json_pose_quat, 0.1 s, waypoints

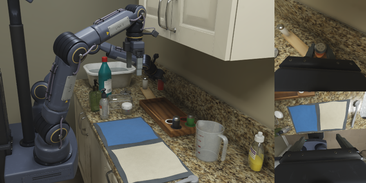R 413 -168 379, 0 0 -100, 0 -100 0, 110. L 755 271 160, 67 37 -64, 48 -87 0, 37. Base. Camera 3 -1282 717, 34 88 -35, 94 -35 2
{"right": {"position": [0.413, -0.168, 0.379], "rotation": [0.000, 1.000, 0.000, -0.001], "gripper": 0.110}, "left": {"position": [0.755, 0.271, 0.160], "rotation": [0.106, -0.878, -0.227, -0.409], "gripper": 0.037}, "base": [0.000, 0.000, 0.000]}

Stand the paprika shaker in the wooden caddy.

{"right": {"position": [0.413, -0.167, 0.379]}, "left": {"position": [0.755, 0.192, 0.169], "rotation": [0.070, -0.895, -0.150, -0.415], "gripper": 0.027}, "base": [0.000, -0.001, 0.001]}
